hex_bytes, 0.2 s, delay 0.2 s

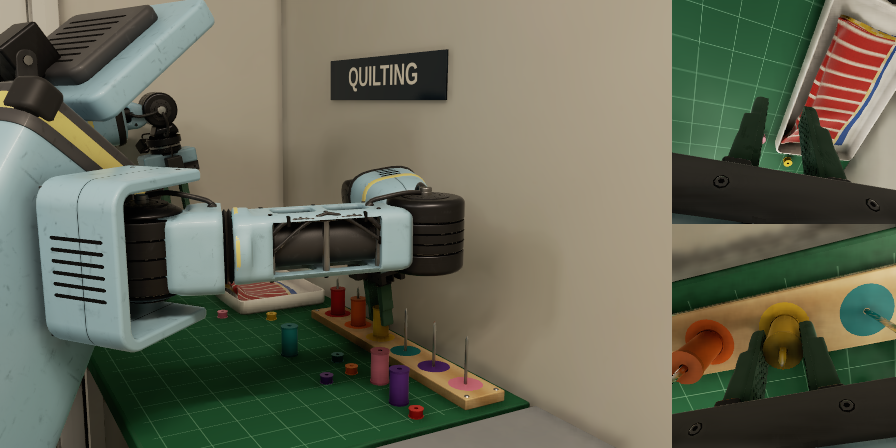R 78 363 1178, 13 99 6, 48 0 -88, 27. L -331 222 1473, 14 98 10, 83 -17 53, 28. Base. Camera 418, 0 17 99, 100 0 0

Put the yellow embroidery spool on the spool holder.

7FF800805800800800C70800800800800800800BF7800800800
